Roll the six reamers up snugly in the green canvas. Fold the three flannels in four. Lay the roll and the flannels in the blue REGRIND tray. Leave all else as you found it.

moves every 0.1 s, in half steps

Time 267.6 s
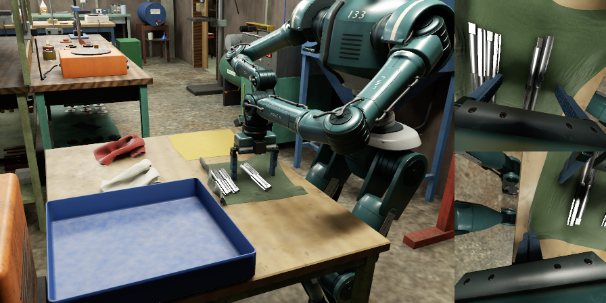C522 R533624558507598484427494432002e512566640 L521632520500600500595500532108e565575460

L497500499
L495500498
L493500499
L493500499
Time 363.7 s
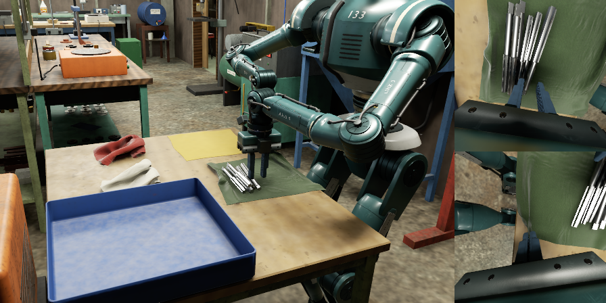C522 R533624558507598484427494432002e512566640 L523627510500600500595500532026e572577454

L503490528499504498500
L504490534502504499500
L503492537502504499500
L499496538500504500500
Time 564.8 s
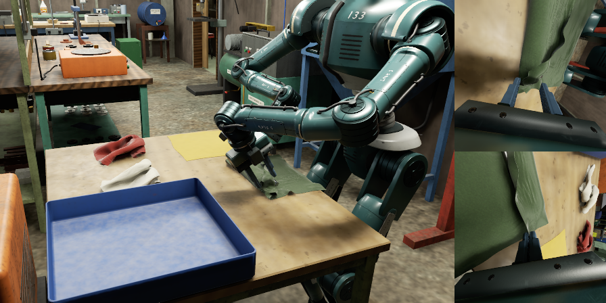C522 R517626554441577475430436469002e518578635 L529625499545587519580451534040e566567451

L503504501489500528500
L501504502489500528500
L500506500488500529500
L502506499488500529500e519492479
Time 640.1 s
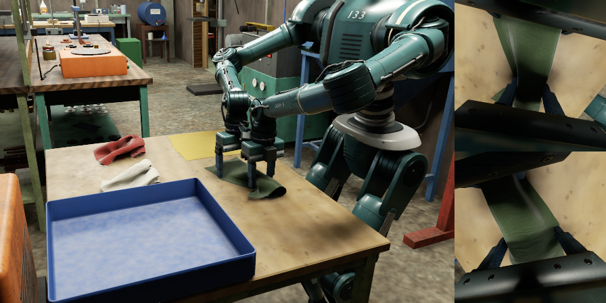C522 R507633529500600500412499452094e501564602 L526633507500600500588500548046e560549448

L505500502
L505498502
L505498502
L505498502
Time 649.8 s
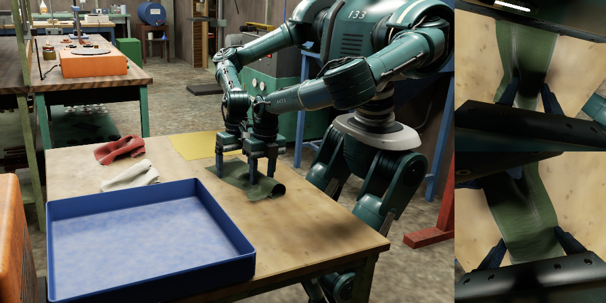C522 R507633529499600500412499452094e501564602 L527630508498600499588502548045e560547448

L507518501502500495497
L507516501502502495497
L506512499501502497497
L506510499501502497497
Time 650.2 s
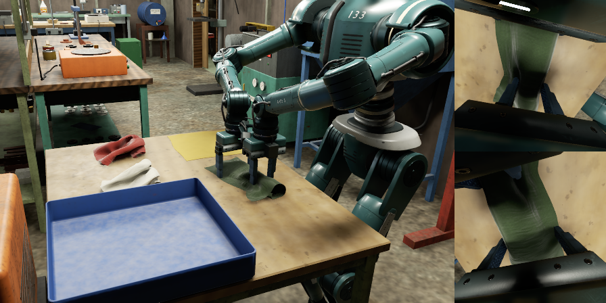C522 R507633529499600500412499452094e501564602 L527630508498600499588502548045e560547448

L504508500501502497497
L504506500500502496497
L504506500501500497497
L504506500501500497497
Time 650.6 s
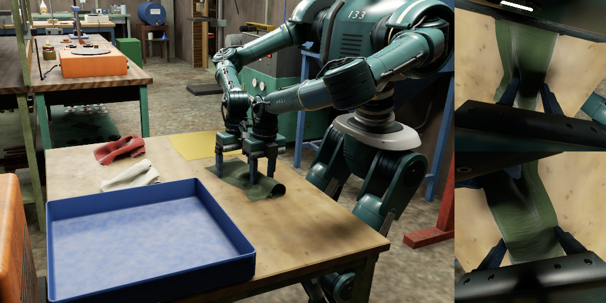C522 R507633529500600500412500452094e501564602 L527630508499600500587501549043e560547448

L504506500501502497497
L503506501501502497497
hold
L503506501500500500497
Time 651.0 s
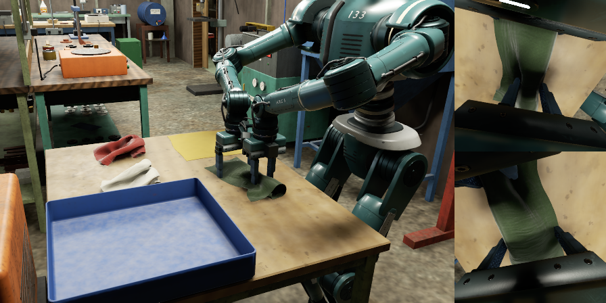C522 R507633529500600500412500452094e501564602 L527630508500600500588500548039e560547447

hold
L502506499499500498497
L500506500501500497529
L499506498
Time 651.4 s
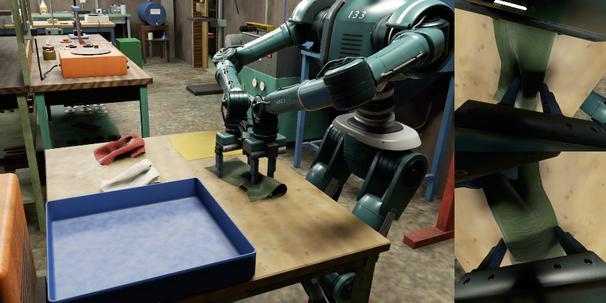C522 R507633529500600500412499452094e501564602 L527630508500600500588500548045e560547448

L499506498500500500500
L496506497
L496508497500500500500
L495502498
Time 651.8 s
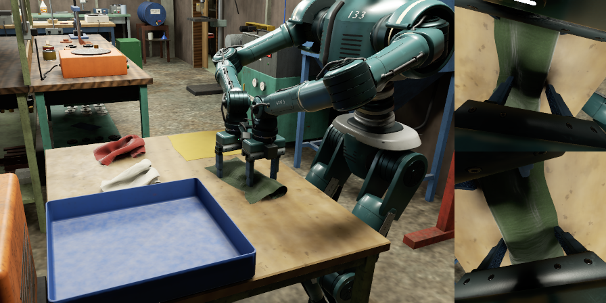C522 R507633529500600500412499452094e501564602 L527631507500600500588500548066e560548448

L495500498
L494500496498500501500
L495500498
hold
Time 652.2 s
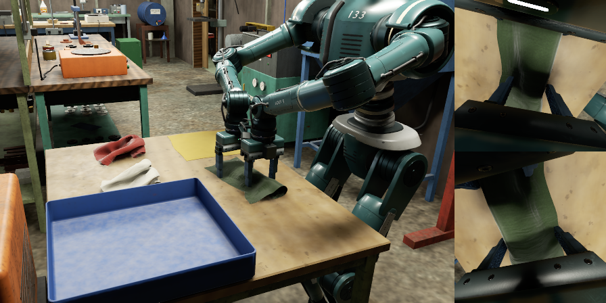C522 R507633529499600500412499452094e501564602 L526631507499600499588501548066e560547448

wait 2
L500502500
hold
L499506498
L497506499502500499500
L497508499
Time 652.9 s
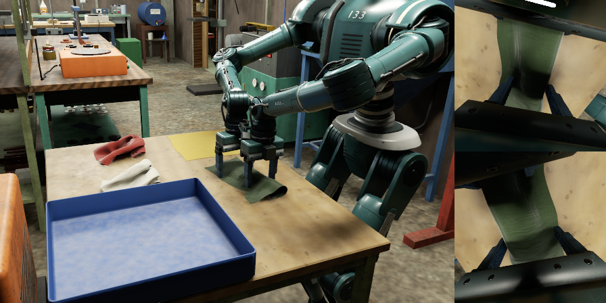C522 R507633529499600500412499452094e501564602 L525631507499600499588501548066e560548448

L498506501
L500506500
L500504500
hold
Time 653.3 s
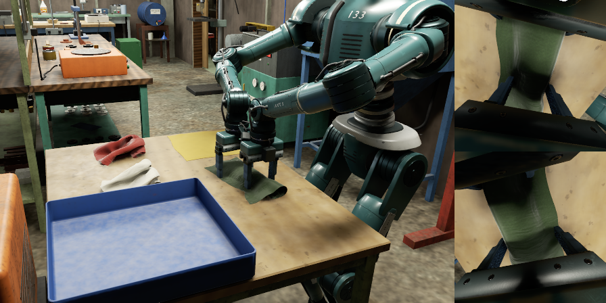C522 R507633529499600500412499452094e501564602 L525633507500600500588500548066e560549448

hold
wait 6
R500502500499500503500
R501498502497500508500
R501492502494500514500
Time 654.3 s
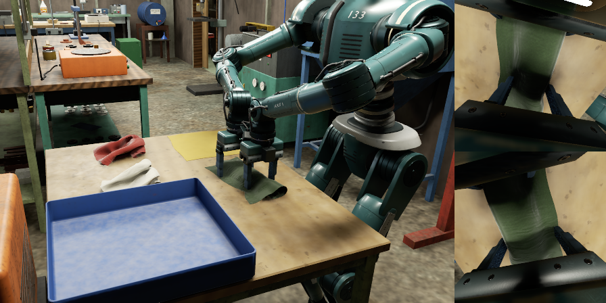C522 R507632529495600498412495452094e501564603 L525633507500600500588500548066e560549448

R501488502490500521500
R503486501489500523500
R505486502490500525500
R506488504492500524500
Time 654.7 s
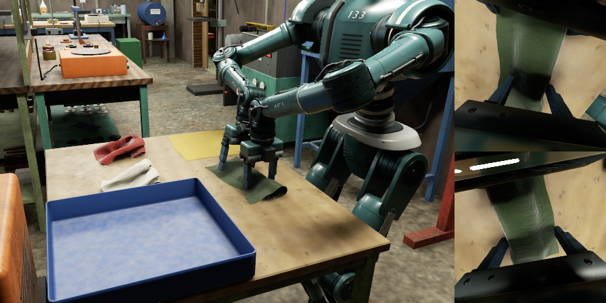C522 R508629530478597491415476453094e501564606 L525633507500600500588500548066e560549448

R508490503491500522500
R506492504493500517500
R505492502495500512500
R503496501496500506500
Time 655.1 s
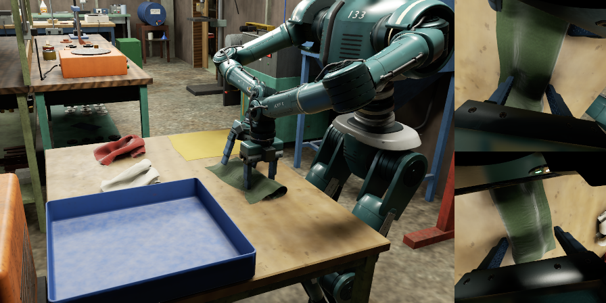C522 R509628530468594486418465455094e501564607 L525633507500600500588500548066e560549448

hold
hold
hold
R503502501501500502497
R506504504
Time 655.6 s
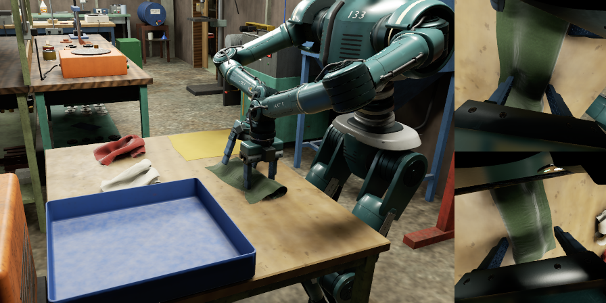C522 R510628531466593486419463455091e502565607 L525633507500600500588500548066e560549448

R510506506501498502500
R510506506501498502497
hold
R504506504500500500497
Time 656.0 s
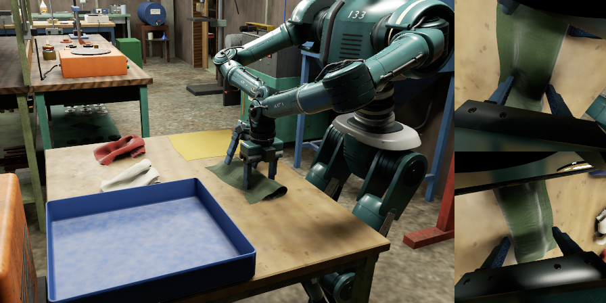C522 R510628531465592485419462455086e502565607 L525633507500600500588500548066e560549448

hold
R501504502502500499497
hold
R498502501500500500497
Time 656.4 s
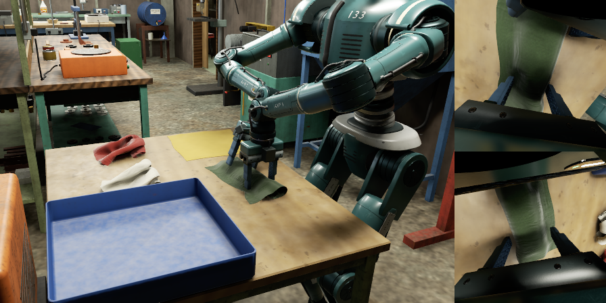C522 R511628531465593486419463454077e502565607 L525633507500600500588500548066e560549448

hold
R500502500500500500497
hold
R500500500500500500497
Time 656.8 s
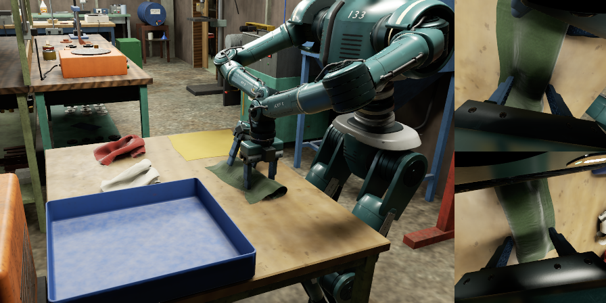C522 R511629532465593486419463455073e502565607 L525633507500600500588500548066e560549448

hold
R500502500501500497497
R500502500504500494500
R499504498506500486497
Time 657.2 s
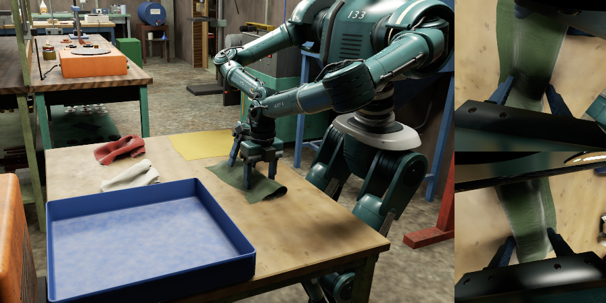C522 R511629532467594487418465454068e502565607 L525633507500600500588500548066e560549448

R499508498507500479500e494488496
R497510499510500475500
R497510499510500475500
R499510498511500472500
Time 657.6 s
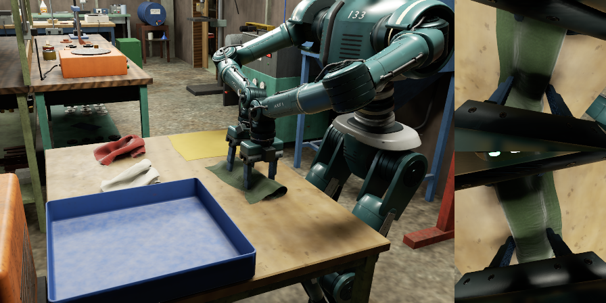C522 R511631531486599494413485452065e501563606 L525633507500600500588500548066e560549448

R500510500511500472500
R500506500508500480500
R500504500505500488500
R500502500504500494497
